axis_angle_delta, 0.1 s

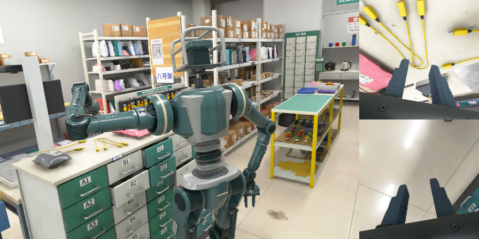R 93 -379 584, -1 -1 -100, 44 90 -1, 34. L 409 423 1195, 37 -20 -91, 47 88 0, 32. Base. Camera -988 679 1515, 85 -47 -24, -50 -86 -6

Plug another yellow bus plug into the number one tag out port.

left position: -0.2 -0.7 -0.7; rotation: 0.03 0.05 -1.00 17.5
base: 0.0 0.0 0.0
